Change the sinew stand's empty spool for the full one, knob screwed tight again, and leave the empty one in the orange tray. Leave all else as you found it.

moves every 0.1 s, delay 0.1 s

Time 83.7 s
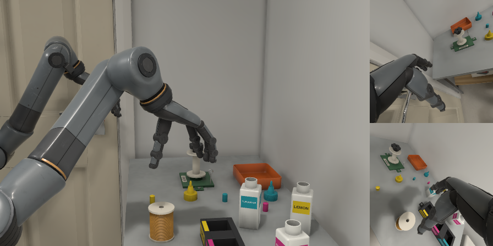C513 R496563458500600500587500550096t517487622i529606624m506607625r482607621e424568393 L433562558500600500414500449096t517513622i529394623m506393625r482393621e362586538

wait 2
Rr501490501
Rr504458495
Rr505436468
Rr504446448
Rr501474452
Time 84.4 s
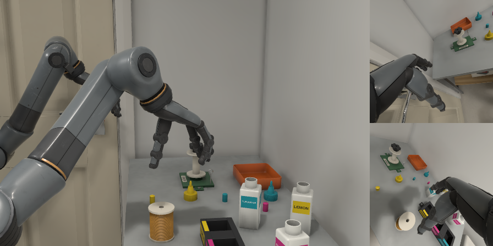C513 R496563458501600500587500550096t517487622i529606624m506607625r486566616e424568393 L433562558500600500414500449096t517513622i529394623m506393625r482393621e362586538

hold
Rr500500492
Rr500500497
B505500500
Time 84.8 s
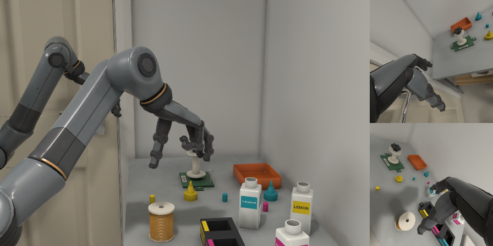C513 R496563458501600500587500550096t517487622i529606624m506607625r487540568e424568393 L433562558500600500414500449096t517513622i529394623m506393625r482393621e362586538

B517500500
B529500500
B532500501
B523500501
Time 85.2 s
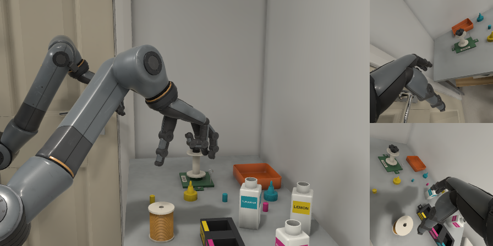C513 R500563461501600500587499550096t517487622i529606624m506607625r487540567e429568396 L438561561500600500414501449096t517513622i529394623m506393625r482393621e367586541

hold
hold
hold
hold
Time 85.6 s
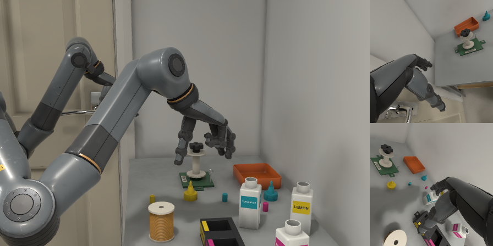C513 R507564465500600500586500550096t517487622i529606623m506607625r487540567e435568400 L445563565499600500414499449096t517513622i529394623m506393625r482393621e372586544

hold
hold
R500500500
hold
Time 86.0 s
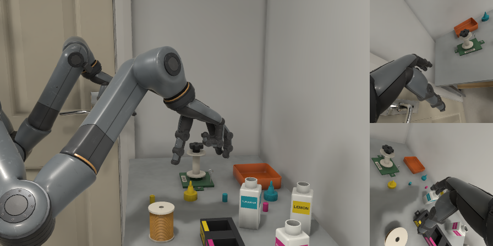C513 R507564465500600500586500550096t517487622i529606623m506607625r487540567e435568399 L444563565500600500414500449096t517513622i529394623m506393625r482393621e372586544

hold
hold
R501502514500502500500t500505501i500496501m500495500
R500502529500504500500t500510502i499490501m500489500
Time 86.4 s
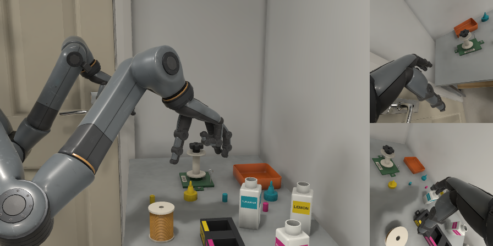C513 R506563465501600500586500550096t517487622i529606623m506607625r487540567e435568399 L444562565500600500414500449096t517513622i529394623m506393625r482393621e372586544

R500502540500506500500t500513502i499489501m500488500
R500503546500507500500t500512501i499489500m500488500
R500503549500508500500i500495500m500495500
R500503550500508500500i500496500m500495500
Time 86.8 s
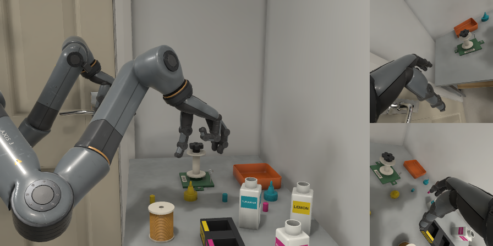C513 R506564480500600500590500543079t517498624i528594625m506595625r487540567e442567407 L444562565500600500414500449096t517513622i529394623m506393625r482393621e372586544

R499503549500507500500m500498500
R499503549500507500500t500497499i500499500m500499500
R499503549500508500500t500501500i500495500m500496500r500500499
R500503549501508500500t500500499i500499500m500499500r500500501
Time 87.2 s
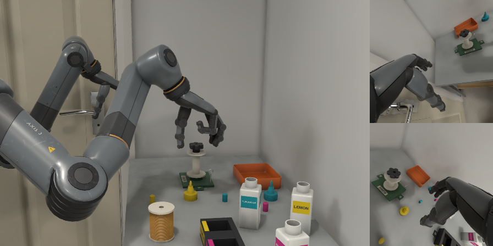C513 R507566501500600499595500532071t517503624i528590625m506591625r487540567e452566423 L444562565500600500414500449096t517513622i529394623m506393625r482393621e372586544

R500503549501507500500t500504500i500498500m500498500r500500499
R500503548500507499500t500511500i500496500m500495499r500500498
R499503547500507499500t499500500i500502500m500501500r500500501
R499503545501507500500t500498499r500500501
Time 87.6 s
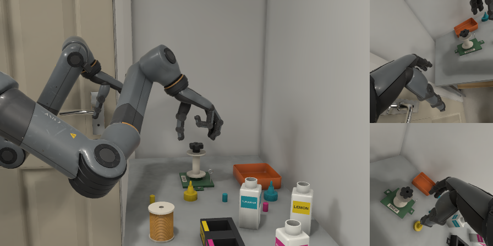C513 R507567523500600499598500521065t517506624i527587625m506588624r487540566e456563442 L444562565500600500414500449096t517513622i529394623m506393625r482393621e372586544

R499502537501506500500t500494499
R500501527500504499500m500502500
R500500514
hold
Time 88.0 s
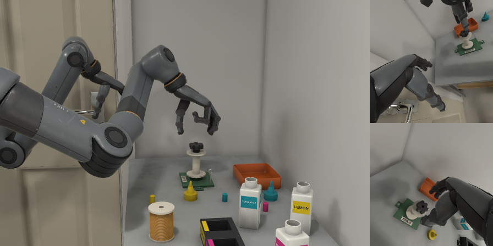C513 R507568539500600499599500512069t517504623i528590625m506589625r487540567e457559458 L444562565500600500414500449096t517513622i529394623m506393625r482393621e372586544

R500500499
hold
R500502499
R501509499500501500500
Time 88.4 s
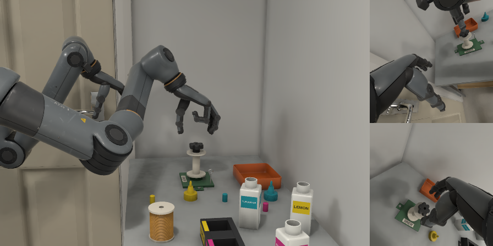C513 R507568540500600500599500512070t517503623i528590625m506590624r487540567e457559458 L444562565500600500414500449096t517513622i529394623m506393625r482393621e372586544

R502517498
R502520498500501500500
R501519498
R500516499500501500500
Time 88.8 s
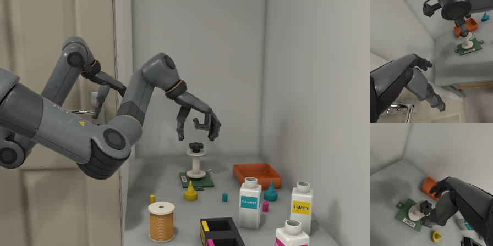C513 R508574539500600500599500511070t517503623i528590625m506590624r487540567e456561457 L444562565500600500414500449096t517513622i529394623m506393625r482393621e372586544

R500511500
R500506500
Re502498497
hold
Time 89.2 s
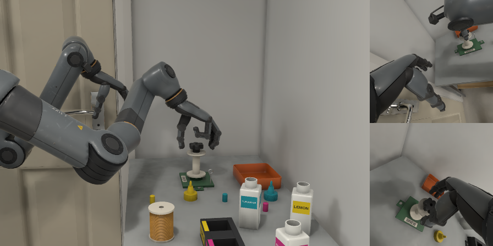C513 R508579539500600500600500510070t517503623i528590625m506590624r487540567e454563456 L444562565500600500414500449096t517513622i529394623m506393625r482393621e372586544

hold
R506500501
R513501502
R514501503
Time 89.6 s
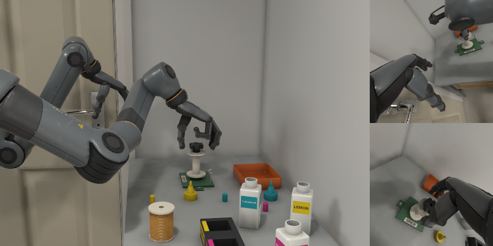C513 R509579539500600500600500510070t517503623i528590625m506590624r487540567e455562456 L444562565500600500414500449096t517513622i529394623m506393625r482393621e372586544

R511500501
R512499492
R516499484t501504501
R523500487t499506501
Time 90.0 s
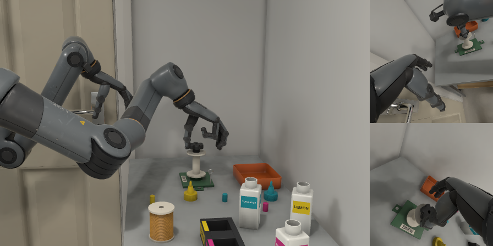C513 R514580539500600500599500510075t518498623i528590625m506590624r487540567e456560456 L444562565500600500414500449096t517513622i529394623m506393625r482393621e372586544

R529500497t498510501
R526500512t501514501
R514501526t505514501
R495500528t506509501
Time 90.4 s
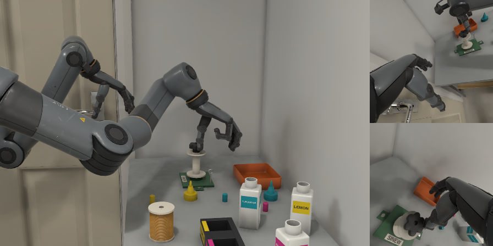C513 R523579537500600500600500510072t512501623i528590625m506590624r487540567e458557457 L444562564500600500414500449096t517513622i529394623m506393625r482393621e372586544

R480499522t505505500
R473499508t504499500 L498499500
R474500492t503496500 L499499499
R484501479t500492500e499513477
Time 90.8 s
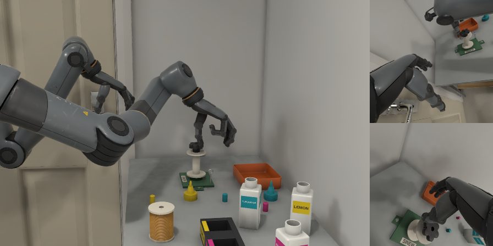C513 R518579546500600500600500510059t520514624i528590625m506590624r487540567e457556464 L444562565500600500414500449096t517513622i529394623m506393625r482393621e372586544

R496501472t497491500
R512501473t494492500 L501499498
R524500479t494496500 L502499497
R530500493t493505501
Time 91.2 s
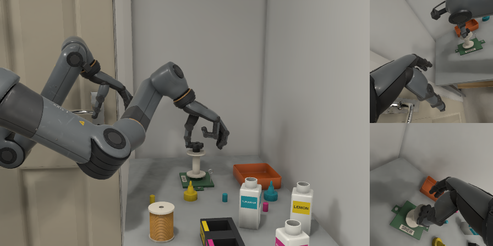C513 R514579538500600500599500510076t525497623i528590625m506590624r487540567e456560456 L443562565500600500414500449096t517513622i529394623m506393625r482393621e372586544

R530501508t493512501
R518501523t498516501
R500501531t502513501 L501502504
R481499526t503508500 L497501504
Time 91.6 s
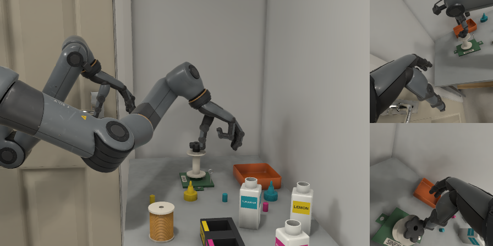C513 R524579538500600500600500510072t512501623i528590625m506590624r487540567e458556459 L445562564500600500414500450096t517513622i529394623m506393625r482393621e373586544

R471498513t506503501
R473499494t504496500 L498499499
R482500480t502493500
R497501471t499491500e502509474 L501499498
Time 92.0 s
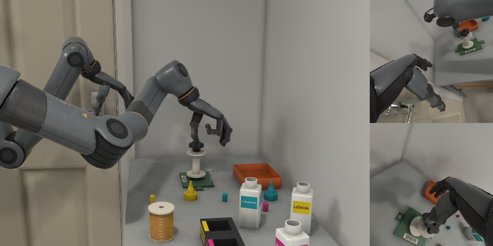C513 R515579545500600500599500510060t519513624i528590625m506590624r487540567e456558462 L444562565500600500414500449096t517513622i529394623m506393625r482393621e372586544

R511501471t495492500
R524501479t494497500 L501500497
R531501492t493505500
R528500509t495511501 L503501500
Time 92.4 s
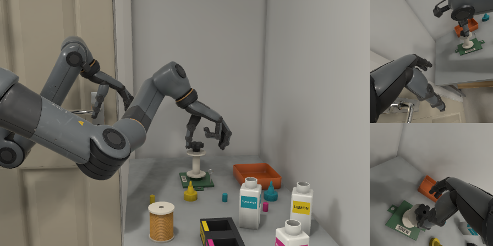C513 R516579536500600500599500510080t519493623i528590625m506590624r487540567e457560455 L443562565500600500414500449096t517513622i529394623m506393625r482393621e372586544

R517500525t501512501
R498500530t503509501 L500501504
R482499526t505506501 L497500503
R473499512t505500500
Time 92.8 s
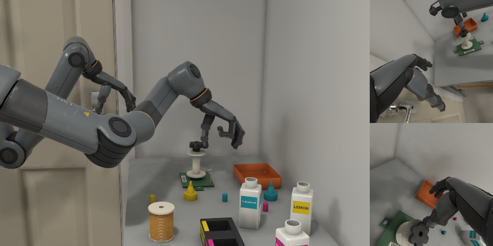C513 R524579542500600499600500510066t512508623i528590625m506590624r487540567e458555462 L445562565500600500414500449096t517513622i529394623m506393625r482393621e372586544

R473499496t504495500
R482500481t502493500
R495500472t499491500 L501499498
R511500472t496492499
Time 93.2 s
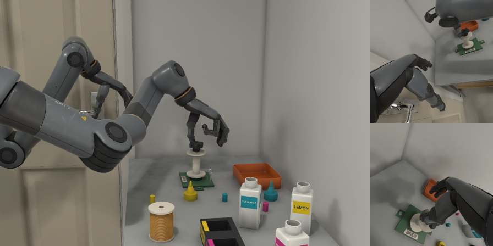C513 R513579543500600500599500510064t522509624i528590625m506590624r487540567e456559460 L444562565500600500414500449096t517513622i529394623m506393625r482393621e372586544

R523500478t494497499e507496486
R529500493t494505500e508489499
R530500508t495510500e507485512 L503501500
R518500523t500510501
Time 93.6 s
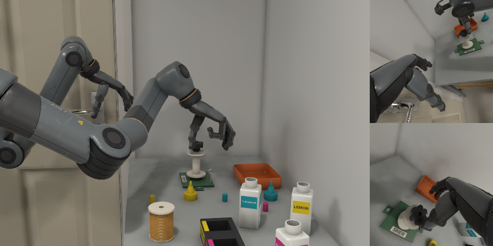C513 R519578535500600499600500510078t514495622i528590625m506590624r487540567e458559455 L443562564500600500414500449096t517513622i529394623m506393625r482393621e372586544

R501500531t503507501 L500502503
R484499526t504504501 L497500503
R473498514t505500500
R473499497t504495500
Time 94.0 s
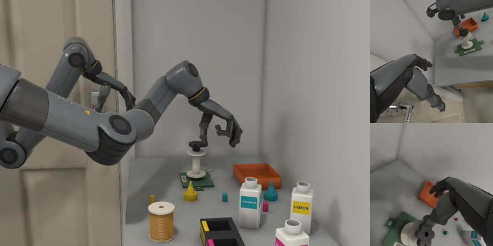C513 R522579544500600499600500510062t514511624i528590625m506590624r487540567e458555463 L444562565500600500414500449096t517513622i529394623m506393625r482393621e372586544

R480500482t502492500
R495500473t499491500
R509500471t496492500
R522500479 L501500498
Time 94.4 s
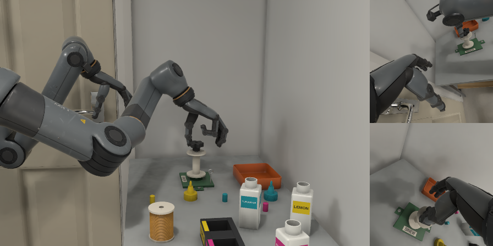C513 R513578541500600500600500510070t523503624i528590625m506590624r487540567e456560458 L443562565500600500414500449096t517513622i529394623m506393625r482393621e372586544

R529500492t494505500 L502500498
R528500508t496510501
R519500523t501512501
R501499530t504510501 L500501503
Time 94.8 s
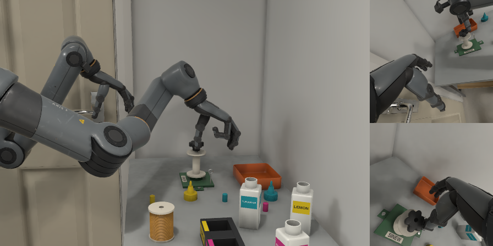C513 R522578536500600499600500510076t512497623i528590625m506590624r487540567e458558457 L444562564500600500414500449096t517513622i529394623m506393625r482393621e373586544

R485498528t505506501e497494517
R474499515t505500500e496503504 L497499501
R472499499t504495500
R480500483t502493500
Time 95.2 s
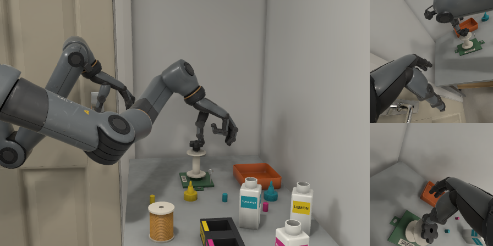C513 R519578546500600500600500510062t517512624i528590625m506590624r487540567e457555464 L444562565500600500414500449096t517513622i529394623m506393625r482393621e372586544

R493500472t499492500 L501500498
R508500472t497493499
R522500477t494497499
R528500492t495504500
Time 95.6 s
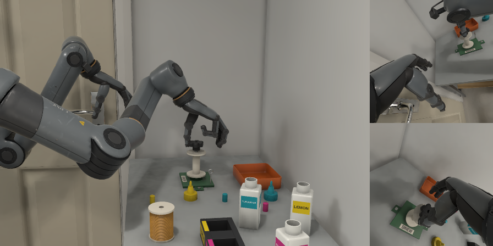C513 R514578538500600500600500510075t521498623i528590625m506590624r487540567e456560456 L443562565500600500414500449096t517513622i529394623m506393625r482393621e372586544

R529501508500499500500t498506500 L502501500
R518500520500494500500t500505501
R507499520500488500500t502505501i500498500m500497500
R505498507501486499500t502508501i499492500m500492500 L498499501
